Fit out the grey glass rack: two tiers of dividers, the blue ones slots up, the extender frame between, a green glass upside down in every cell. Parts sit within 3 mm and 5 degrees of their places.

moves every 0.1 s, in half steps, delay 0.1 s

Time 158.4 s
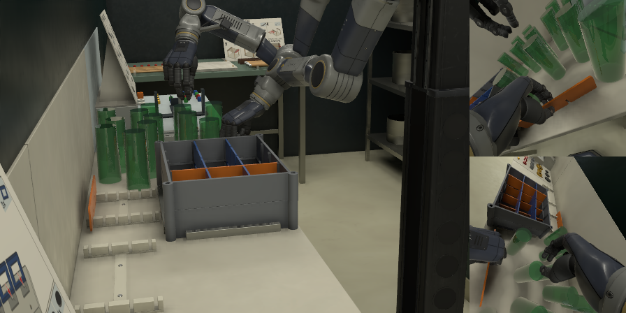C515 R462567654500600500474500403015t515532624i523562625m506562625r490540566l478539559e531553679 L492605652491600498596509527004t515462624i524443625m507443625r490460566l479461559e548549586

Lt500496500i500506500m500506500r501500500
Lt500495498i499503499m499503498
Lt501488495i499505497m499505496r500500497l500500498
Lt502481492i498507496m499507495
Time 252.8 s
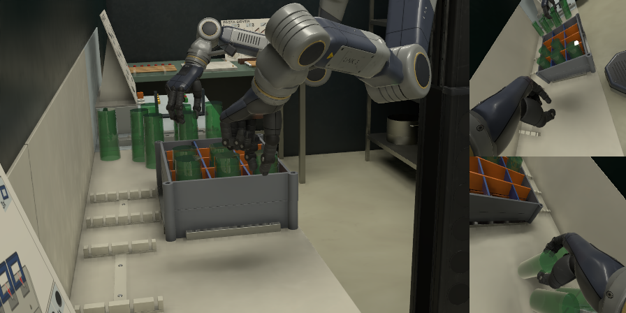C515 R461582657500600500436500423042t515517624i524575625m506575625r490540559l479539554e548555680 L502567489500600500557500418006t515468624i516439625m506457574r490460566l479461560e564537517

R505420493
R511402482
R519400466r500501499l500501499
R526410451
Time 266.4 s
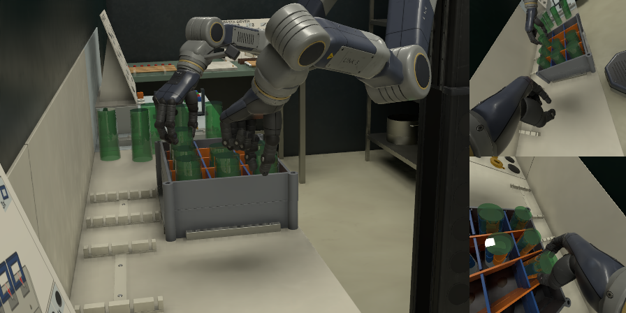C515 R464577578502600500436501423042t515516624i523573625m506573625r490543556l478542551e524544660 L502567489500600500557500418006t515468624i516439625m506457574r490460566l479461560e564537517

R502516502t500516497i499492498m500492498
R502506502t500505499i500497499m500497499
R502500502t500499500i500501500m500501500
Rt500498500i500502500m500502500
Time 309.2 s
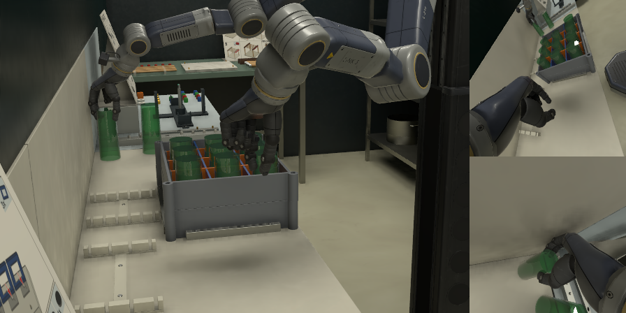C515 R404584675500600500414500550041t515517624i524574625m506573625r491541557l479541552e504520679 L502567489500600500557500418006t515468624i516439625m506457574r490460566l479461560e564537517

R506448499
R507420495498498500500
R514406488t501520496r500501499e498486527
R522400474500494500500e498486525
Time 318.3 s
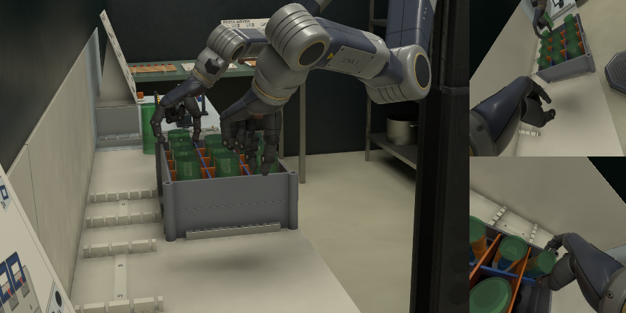C515 R460582598498600498400498501061t515508624i524584625m507584626r490540562l479539556e519541671 L502567489500600500557500418006t515468624i516439625m506457574r490460566l479461560e564537517

Rr500500502l500500502
Rl500500502
Rr500500502
hold
R503488504
R503466504
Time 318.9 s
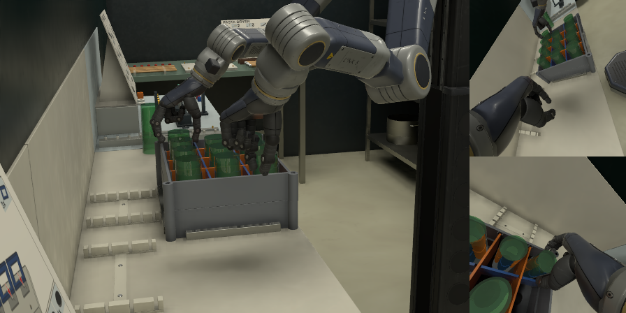C515 R460582598498600498400498501061t515509625i523584625m507585626r490540566l479539559e519541671 L502567489500600500557500418006t515468624i516439625m506457574r490460566l479461560e564537517

R499450508
R495448519
R489460542i500501500e494492527
R481480570e506500546
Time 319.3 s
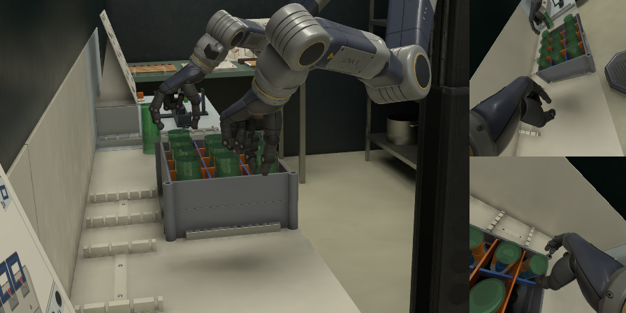C515 R460573599498600498400498501061t515509625i523584625m507585626r490540566l479539560e518539672 L503567489500600500557500418006t515468624i516439625m506457574r490460566l479461560e564537517

R473494592e519508556
R470498602e526512559
R469498606e528510556
R469500605e527506552
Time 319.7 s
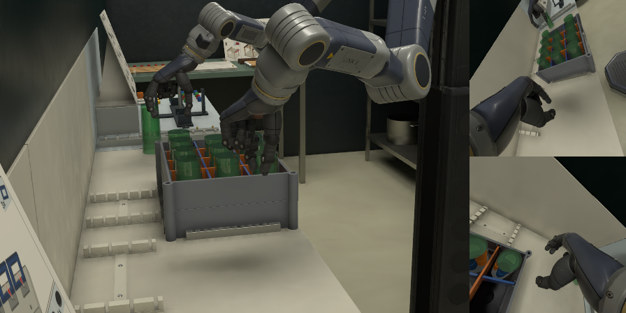C515 R454570617498600498400498501061t515509625i523585625m507585626r490540566l479539560e521541684 L502567489500600500557500418006t515468624i516439625m506457574r490460566l479461560e564537517

R469500605502500498500
R469500606
R469500606
R469500606e519494541
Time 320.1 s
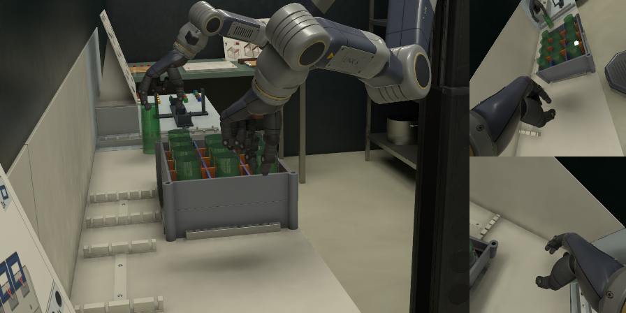C515 R447570640499600498400499500061t515509625i523585625m507585626r490540566l479539560e528542694 L503567489500600500557500418006t515468624i516439625m506457574r490460566l479461560e564537517

R471498606e515488540
R469498606e510486537
R469498605502500500500
R469498605
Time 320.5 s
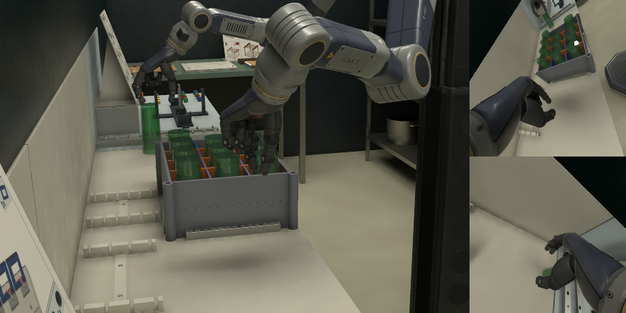C515 R440570663499600499400499500061t515509625i523585625m507585626r490540566l479539560e532540703 L502567489500600500557500418006t515468624i516439625m506457574r490460566l479461560e564537517

R472498598
R476500587500500500500
R482506564
R490516536
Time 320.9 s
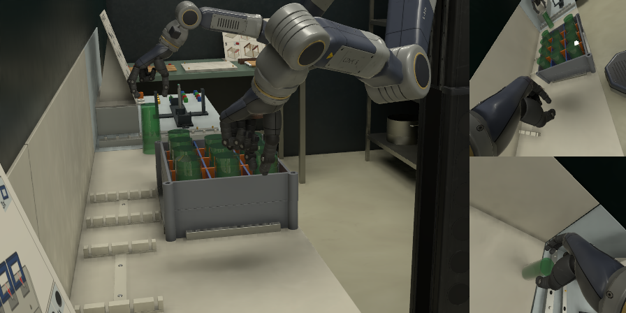C515 R434570684500600499400500500061t515509625i523585625m507585626r490540566l479539560e533537709 L502567489500600500557500418006t515468624i516439625m506457574r490460566l479461560e564537517

R497516517
hold
Re497494505
hold
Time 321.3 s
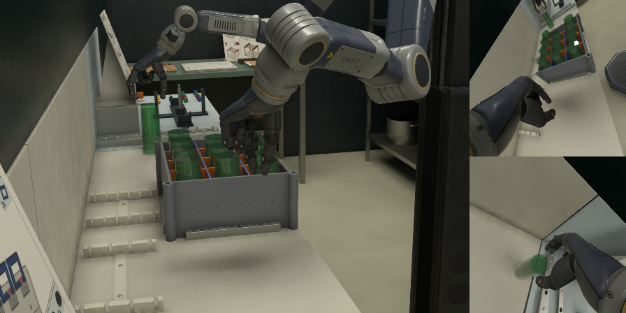C515 R432573689500600499400500500061t515509625i523585625m507585626r490540566l479539560e533537709 L502567489500600500557500418006t515468624i516439625m506457574r490460566l479461560e564537517

R502500502
hold
R502510500
R502530498
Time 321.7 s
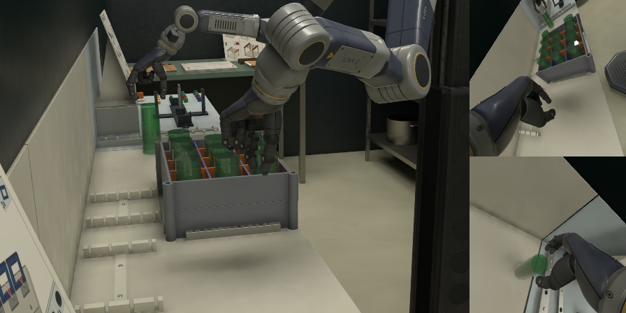C515 R432573689500600499400500500061t515509625i523585625m507585626r490540566l479539560e533536710 L502567489500600500557500418006t515468624i516439625m506457574r490460566l479461560e564537517

R502542498t500505500i500495500m500495499
R502542500
R502530500t500500499i500499500m500499500
Rt500505500i500497500m500497500r500500499l500500499
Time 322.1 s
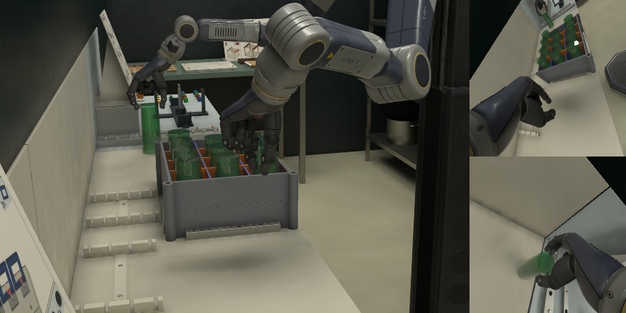C515 R432581688500600499400500500054t515512625i523581625m507581625r490540566l479539560e534538708 L502567489500600500557500418006t515468624i516439625m506457574r490460566l479461560e564537517

Rt500501500i500499500m500499500r499500500l501500500
Rt500505500i500497500m500497500r500500499
Rt500502500i500497500m500497500r500500501l500500501
Rt500504500i500495500m500495500
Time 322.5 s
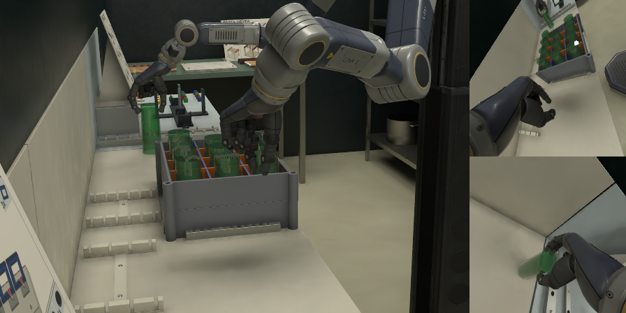C515 R432583688500600499400500500050t515515624i523580625m506579625r490540566l479539559e534539707 L502567489500600500557500418006t515468624i516439625m506457574r490460566l479461560e564537517

R502500502t500499500i500495500m500495500
Ri500501500m500495500
Rt500507500i500498500m500498500r500500499l500500499
Rt501516498i500494499m500496499r500500497l501500497
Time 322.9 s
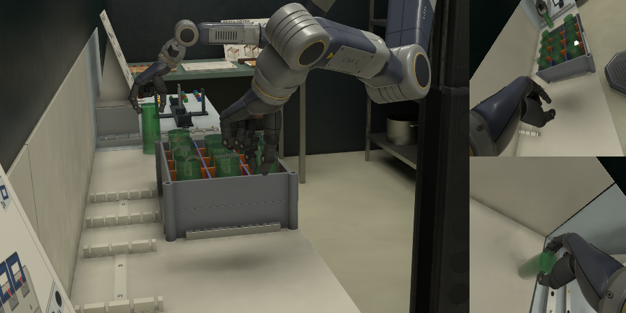C515 R432583688500600499400500500046t515514624i523576625m506574625r490540567l479539560e534539707 L502567489500600500557500418006t515468624i516439625m506457574r490460566l479461560e564537517

Rt501523496i499490499m500493498
Rt501520496m499491497r500500497l501500497
Rt501521495i499489498m499489496r500500497
Rm500489497r500500497l500500498
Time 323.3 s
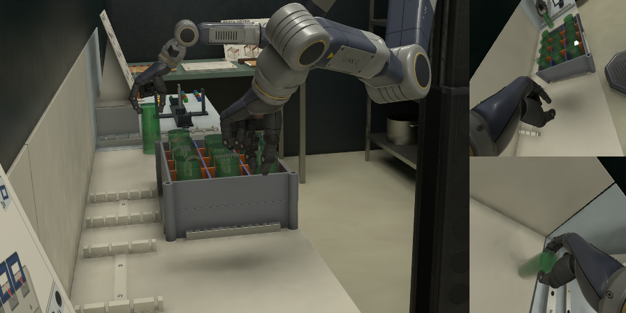C515 R432583688500600499400500500042t515518624i524576626m506575625r490540563l479539556e534539707 L503567489500600500557500418006t515468624i516439625m506457574r490460566l479461560e564537517

Rt501521496i499489498r500500497l500500498
hold
R502494500r500500497l500501498
R502474500
R502448500
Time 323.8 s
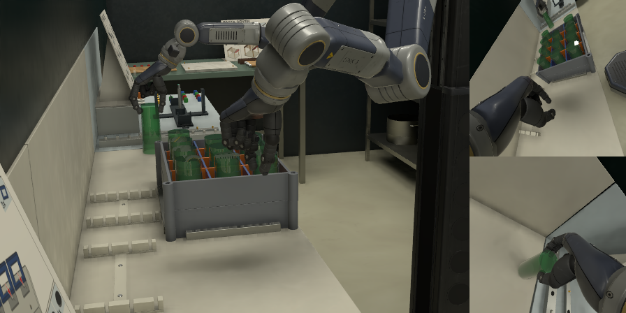C515 R432583688500600499400500500042t515518624i524575625m507574625r490540559l479540554e534539707 L502567489500600500557500418006t515468624i516439625m506457574r490460566l479461560e564537517

R507422493500498500500r500501498l500501498e485476517
R512402484500494500500e481470521
R521400468500490500500e480472515
R528408451500486500500t502521495r499502499l500501499e481476509
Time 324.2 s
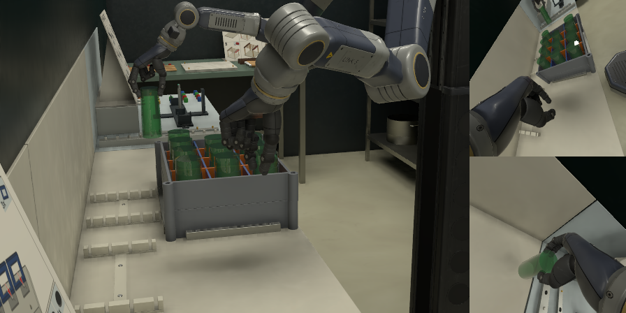C515 R433568686500600499400500498042t515518624i524575625m507574625r491541557l478541551e532535710 L502567489500600500557500418006t515468624i516439625m506457574r490460566l479461560e564537517

R538426433500480500500e482484503
R546444422500478498500e486490498
R550466411500476498500e489498492
R551480406500472500500e490504487
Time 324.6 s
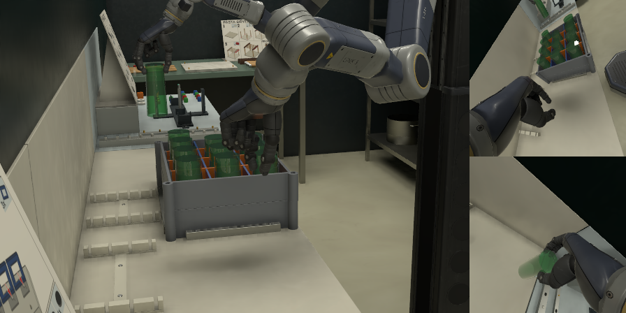C515 R440552673500600500401500485042t515518624i524575625m507574625r490542556l478542551e529532712 L502567489500600500557500418006t515468624i516439625m506457574r490460566l479461560e564537517

R553492406500472500500e491508483
R554496408500474498500e491508479
R555498406500472498500e488506478
R553498406500472500500e484504478
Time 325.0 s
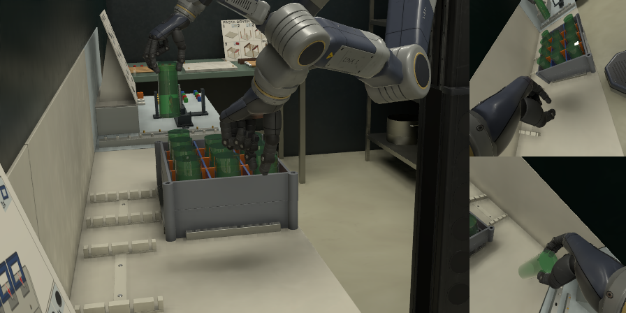C515 R451549652500600500406500466042t515518624i524575625m507574625r490543556l478542551e528534708 L502567489500600500557500418006t515468624i516439625m506457574r490460566l479461560e564537517

R553498406498472500500e482502475
R553498406498474500500e477502471
R555498406500474500500e474498468
R554498408500472500500e472496464
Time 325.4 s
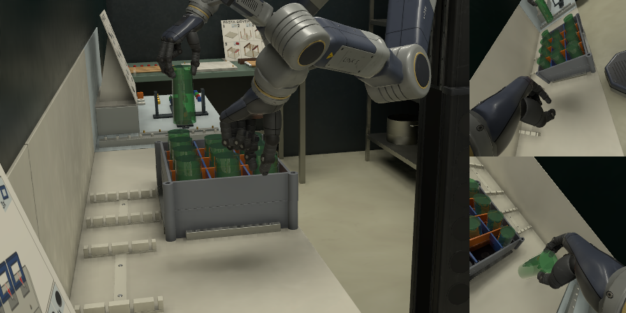C515 R462550631500600500415500447042t515518624i524575625m507574625r490543556l478542551e524534703 L502567489500600500557500418006t515468624i516439625m506457574r490460566l479461560e564537517

R554498408498472500500e471494462
R552498408498474498500e469492459
R547498419500476500500e471490458
R540500435500480500500e478494463
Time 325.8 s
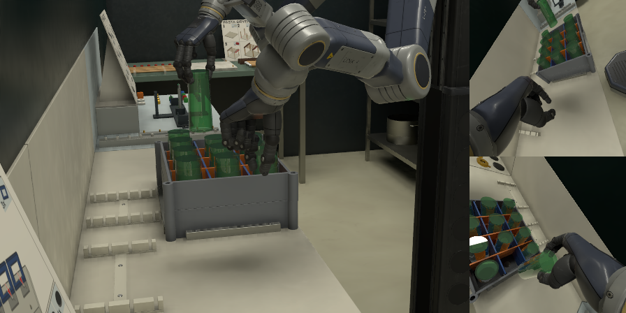C515 R474550611500600500428500431042t515518624i524575625m507574625r490543556l478542551e518533694 L502567489500600500557500418006t515468624i516439625m506457574r490460566l479461560e564537517

R526508459498488500500e492502477
R513516482498494500500e502506489
R506512497
R502504502
